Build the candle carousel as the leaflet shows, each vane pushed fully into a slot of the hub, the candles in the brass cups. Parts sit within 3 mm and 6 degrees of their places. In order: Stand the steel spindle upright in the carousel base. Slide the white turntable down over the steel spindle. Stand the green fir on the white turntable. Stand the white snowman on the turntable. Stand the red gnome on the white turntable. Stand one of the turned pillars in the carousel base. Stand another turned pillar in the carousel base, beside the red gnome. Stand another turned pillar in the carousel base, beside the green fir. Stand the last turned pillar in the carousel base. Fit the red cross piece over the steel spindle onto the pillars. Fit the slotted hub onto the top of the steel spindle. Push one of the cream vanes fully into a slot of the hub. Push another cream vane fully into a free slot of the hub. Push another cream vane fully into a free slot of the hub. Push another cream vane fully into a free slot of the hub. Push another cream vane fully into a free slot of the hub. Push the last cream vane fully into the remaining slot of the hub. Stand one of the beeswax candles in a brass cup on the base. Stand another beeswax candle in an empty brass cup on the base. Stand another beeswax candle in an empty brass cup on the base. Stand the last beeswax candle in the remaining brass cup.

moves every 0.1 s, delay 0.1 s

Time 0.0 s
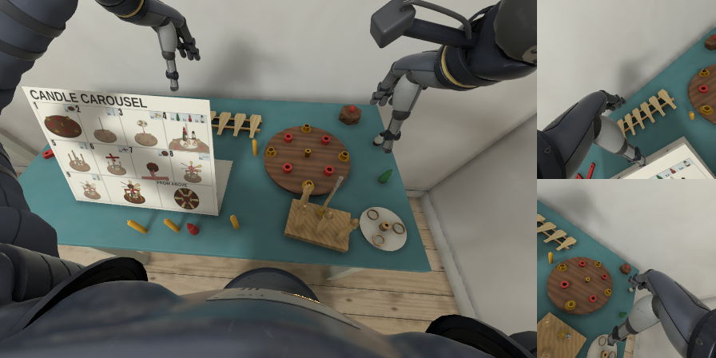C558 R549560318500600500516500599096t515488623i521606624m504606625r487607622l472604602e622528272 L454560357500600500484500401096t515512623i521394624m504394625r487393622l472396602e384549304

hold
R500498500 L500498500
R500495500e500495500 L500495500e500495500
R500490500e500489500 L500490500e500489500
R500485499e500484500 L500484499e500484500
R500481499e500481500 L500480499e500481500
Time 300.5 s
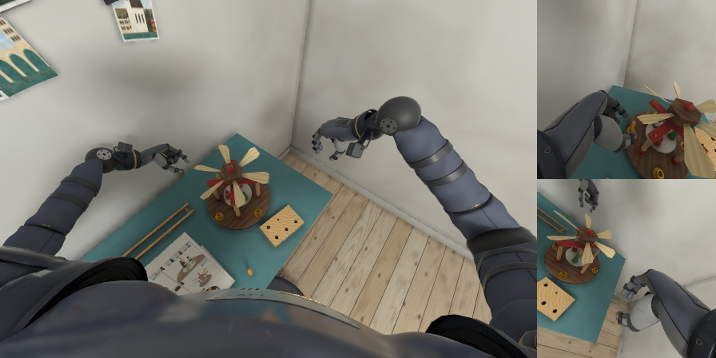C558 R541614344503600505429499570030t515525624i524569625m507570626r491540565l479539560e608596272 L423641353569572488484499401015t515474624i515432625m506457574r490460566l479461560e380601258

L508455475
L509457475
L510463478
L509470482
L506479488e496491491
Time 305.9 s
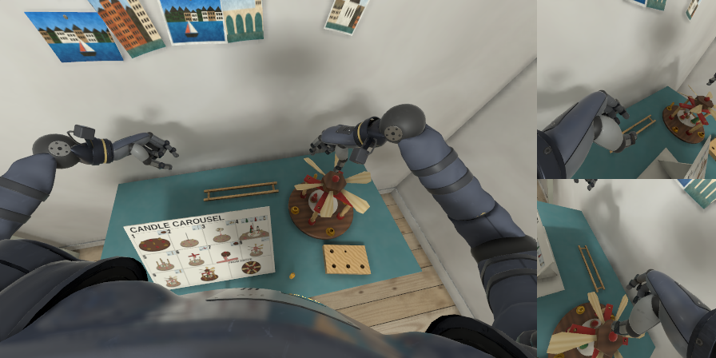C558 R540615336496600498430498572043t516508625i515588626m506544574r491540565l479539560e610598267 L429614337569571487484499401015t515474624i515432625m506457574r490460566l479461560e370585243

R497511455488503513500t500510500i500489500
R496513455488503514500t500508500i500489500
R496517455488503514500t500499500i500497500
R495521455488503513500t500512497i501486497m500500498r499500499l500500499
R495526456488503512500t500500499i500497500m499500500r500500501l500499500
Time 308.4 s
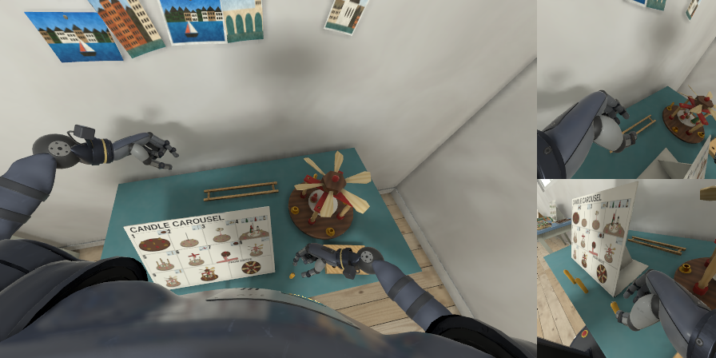C558 R525684275443571458441500581015t515526625i515568626m506543574r490540566l479539560e603615215 L429614337569571487484499401015t515474624i515432625m506457574r490460566l479461560e370585243

R489513492
R490511493
R493508495
R497504498
hold
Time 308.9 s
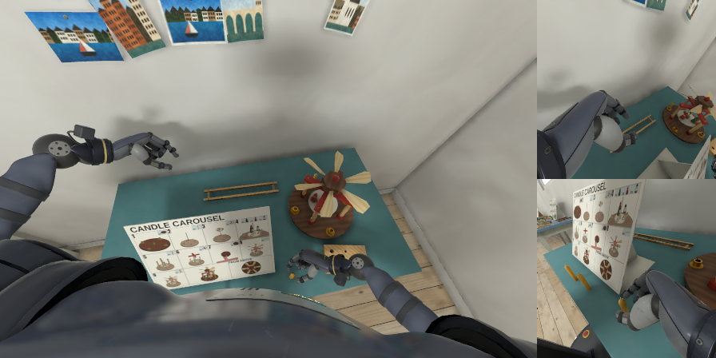C558 R521689271443571458441500581015t515526625i515568626m506543574r490540566l479539560e599618214 L429614337569571487484499401015t515474624i515432625m506457574r490460566l479461560e370585243

R500500500
Rt500506500i501494500
hold
Rt500506500i501493500
Rt500505500i500494500
Rt500505500i500494500
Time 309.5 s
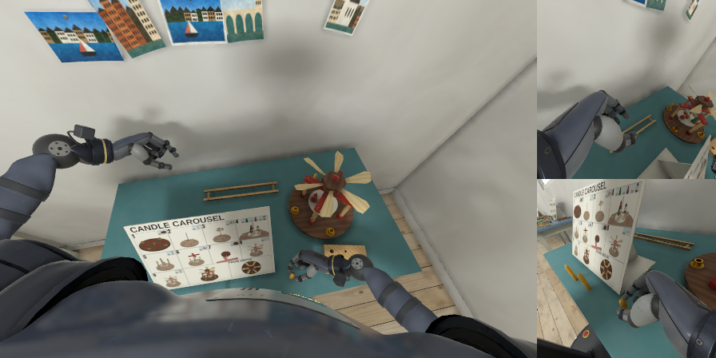C558 R521689271443571458441500581005t515532625i516561626m506543574r490540566l479539560e599618214 L429614337569571487484499401015t515474624i515432625m506457574r490460566l479461560e370585243

Rt500505500i501493500
Rt500504498i501495498m500500499r500500499l500500499
Rt500504498i501495497m500500497r500500497l500500497
Rl501500497
Ri500496499m500500497r500500497
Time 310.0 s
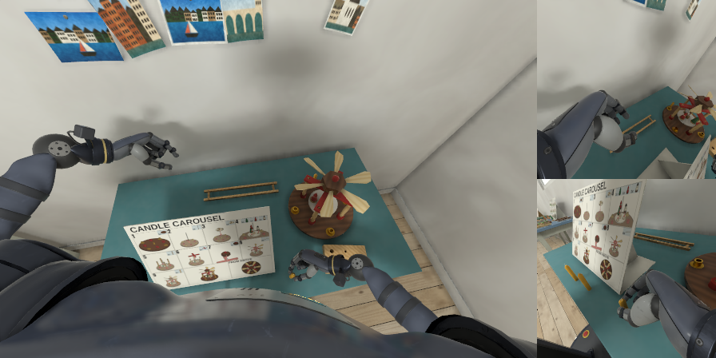C558 R521689271443571458441500581003t515533624i516558625m506544572r490540564l478539558e599618214 L429614337569571487484499401015t515474624i515432625m506457574r490460566l479461560e370585243

R500499500m500500497l500501498
R500496500
R500492500m500500498r500501498
R500488500
R500487500
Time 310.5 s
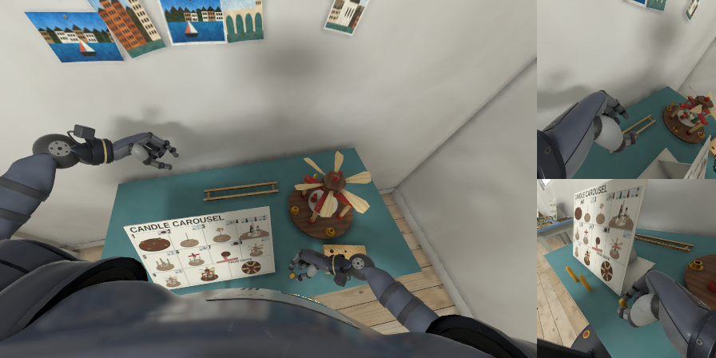C558 R521687271443571458441500581003t515533624i516558626m506544569r490541561l478540556e600617214 L429614337569571487484499401015t515474624i515432625m506457574r490460566l479461560e370585243

R500490500
R500494500
hold
hold
hold
R504499503500502500500
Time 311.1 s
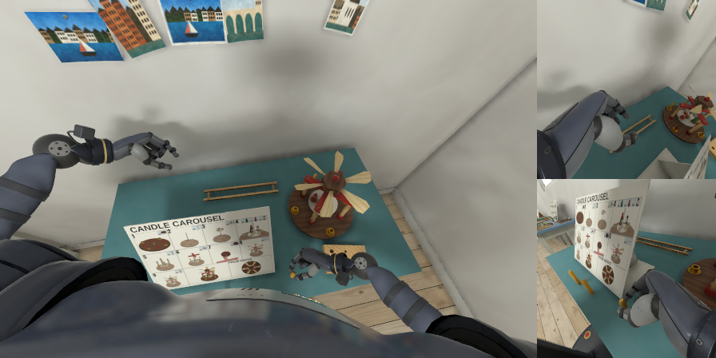C558 R521683271443571458441500581003t515533624i516558626m506544568r490541561l478540556e602616213 L429614337569571487484499401015t515474624i515432625m506457574r490460566l479461560e370585243

R509498507500504500500
R517496514500508500500
R524494520500511500500
R531493527500514501500
R537492531500517501500
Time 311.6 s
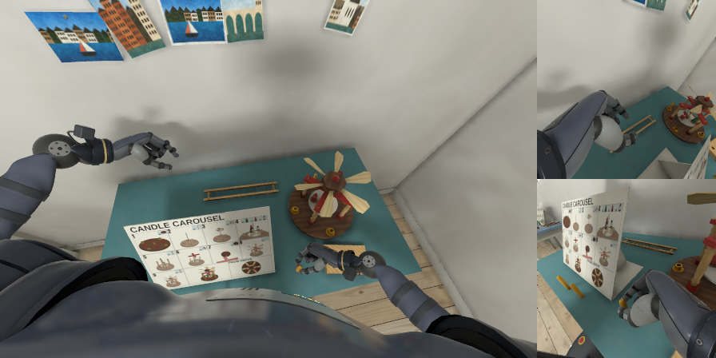C558 R528681277439571465450500587003t515533624i516558626m506544568r490541561l478540556e604614212 L429614337569571487484499401015t515474624i515432625m506457574r490460566l479461560e370585243

R539491533500518500500
R539491533500518500500
R539491533500518500500
R538491533500518500500
R535492531500517500500
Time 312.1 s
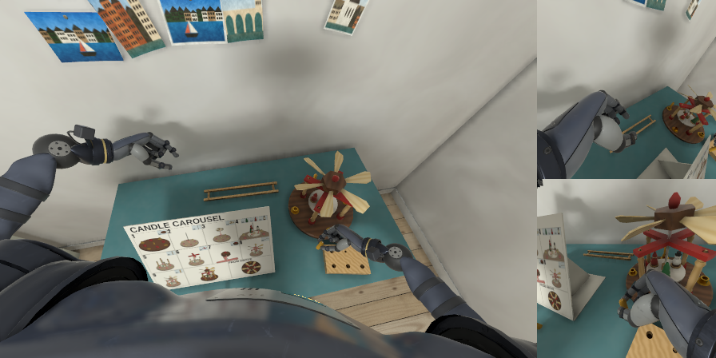C558 R548677296430570487481500598003t515533624i516558626m506544568r490541561l478540556e608610211 L429614337569571487484499401015t515474624i515432625m506457574r490460566l479461560e370585243

R531494527500515500500
R522500521500512500500
R513506515500508500500
R504509508500504500500
R500510503500502500500
